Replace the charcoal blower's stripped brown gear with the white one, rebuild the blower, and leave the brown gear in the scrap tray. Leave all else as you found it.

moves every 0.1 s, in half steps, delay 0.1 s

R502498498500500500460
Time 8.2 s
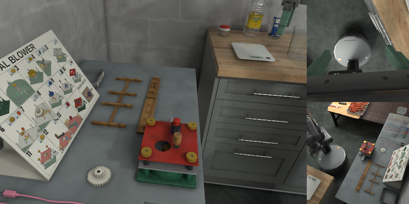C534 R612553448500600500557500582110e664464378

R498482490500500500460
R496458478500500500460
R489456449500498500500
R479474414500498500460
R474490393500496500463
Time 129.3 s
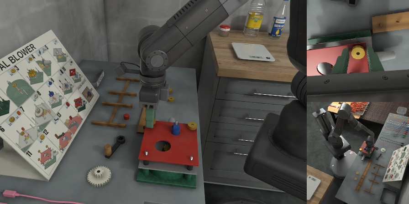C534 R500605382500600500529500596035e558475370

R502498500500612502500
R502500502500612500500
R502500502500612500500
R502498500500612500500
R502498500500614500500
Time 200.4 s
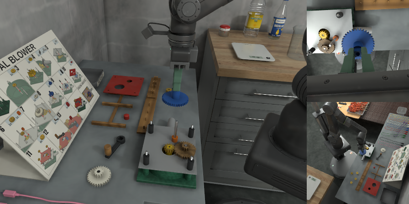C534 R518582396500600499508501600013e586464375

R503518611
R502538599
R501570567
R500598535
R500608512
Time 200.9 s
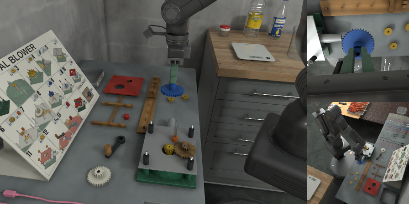C534 R518593420500600499509501600013e575468385

R502604502
R502582498
R504558497
R502536500
R502524500
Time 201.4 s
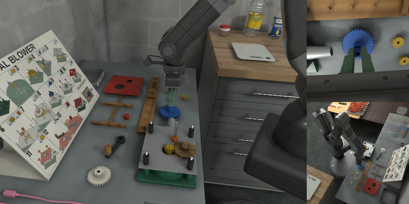C534 R518616421500600500508500600013e556477392

hold
R502502498
hold
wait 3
R502500500500500500527
hold
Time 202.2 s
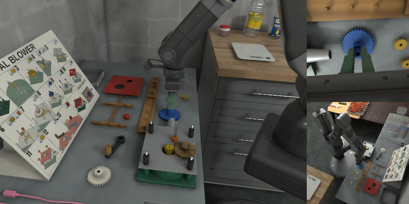C534 R518618421500600500509500600013e554479392

hold
hold
hold
hold
R502488500
R502468500
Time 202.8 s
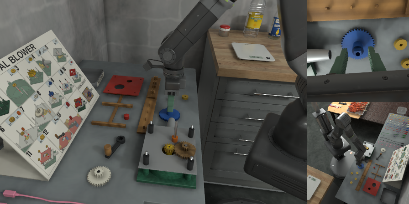C534 R518618421500600500508500600040e553479392

R502444500502504502500
R502426502504514501500
R503414493507524503500
R503406479511532504500
R506420450513540508500
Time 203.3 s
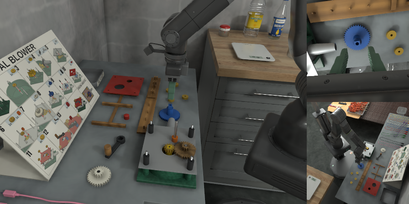C534 R518603421499600503518497598040e566471387

R511450421516546510500
R512478401516550511500
R513492394514552514500
R513498394513554516500
R513500394513552518500
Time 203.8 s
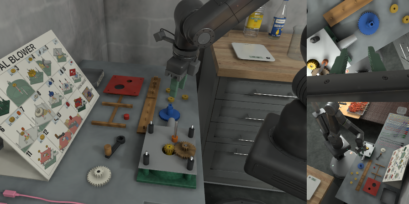C534 R520590400494598519558488580040e583465374

R512500392514550520500
R514502392512548520500
R512518401509544519500
R508544417507538517500
R506560442505530515500
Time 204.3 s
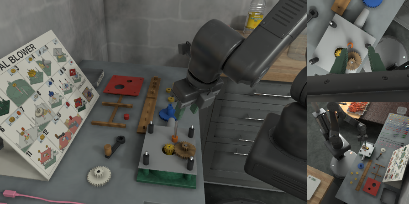C534 R523591371490593535589493545040e585465362

R505560471504520512500
R503544493501512506500
R500522502
hold
hold
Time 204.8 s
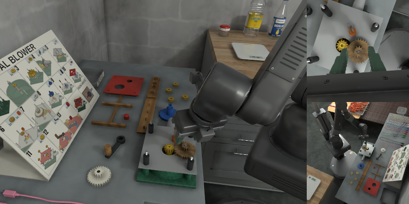C534 R523603363488591541596500529040e573470351

hold
hold
hold
R501500504
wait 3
R500478502500486500500
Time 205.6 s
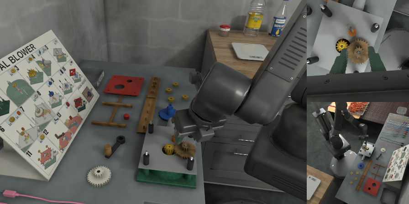C534 R523604363488591540596500529040e573470351

R500462502500472500500
R502488502500462500500
R502526502500458500500
R500544500500466500500
R500544500500478502500
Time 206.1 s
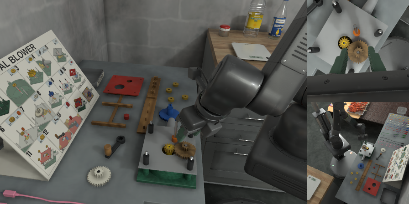C534 R523602364478591536585500552040e577468354

R500536500
R502528502498496500500
R502514502
R502504502
hold
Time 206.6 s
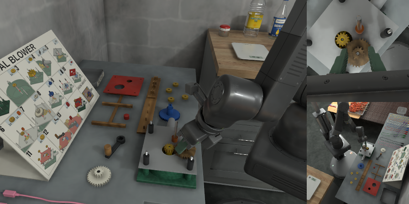C534 R523611363474591533579500561040e568472352

hold
R500498502500500500460
hold
hold
hold
R502496502
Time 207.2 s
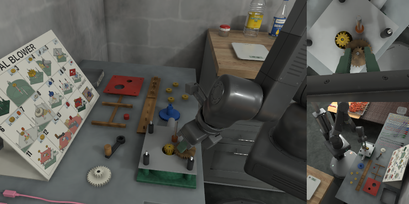C534 R523611363474591533579500561025e568472352

R502482502
R500466502
R500458502
R500452502
R499430504
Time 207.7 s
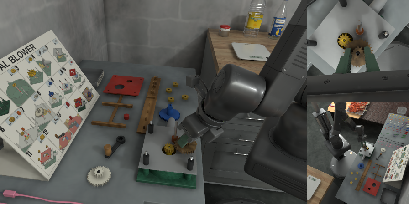C534 R523605363474591533579500561025e575469354

R496412511
R477414534
R453432561
R435462582502498500500
R429488593
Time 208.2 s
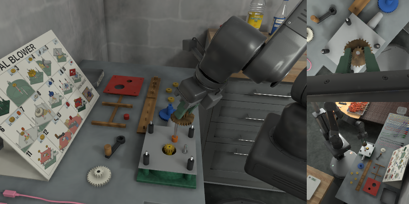C534 R518585370474591532579501561025e592463365

R425500598
R425500598
R425500598500498502500
R427500597
R427500597502498500500
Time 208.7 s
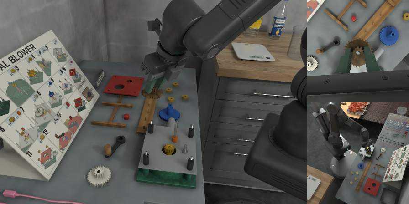C534 R499583396474591532578500563025e579466371

R425500598502498500500
R425502598502498502500
R427502597502498502500
R427500595
R427500595500498500500
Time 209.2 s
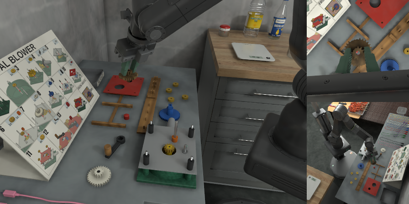C534 R479583422473591532577500564025e562472380

R427500597
R427500597500498502500
R429500595502498502500
R429500595502498502500
R427498595
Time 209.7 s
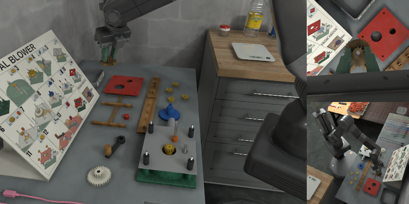C534 R459583448473591531575500566025e546484393

R429498595500498502500
R429500593
R430504593500498502500
R437528584
R449558568502498502500
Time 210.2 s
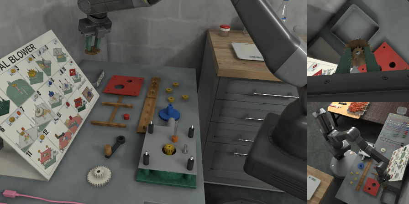C534 R439584474472591531574500567025e530505408

R470586540
R488598514
R498586502500498502500
R502566498500498500500
R504534497
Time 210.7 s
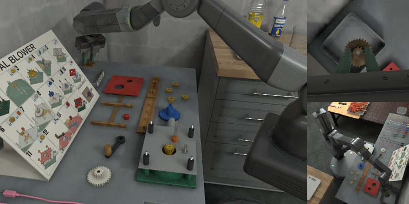C534 R431605484471591531573500568025e521524415

R502510498
hold
hold
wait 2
R504496499
R506496497
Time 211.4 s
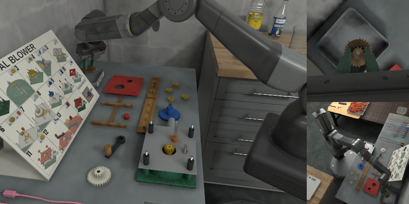C534 R431610484471591531573500568025e520526416

hold
hold
hold
R496516501
R492536501502500500500
R494544501
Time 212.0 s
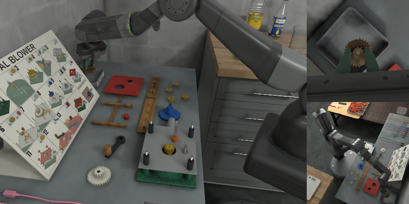C534 R431611484471591531573500568025e520527416

R500536500
R504534499
R502532500
R502520500
hold
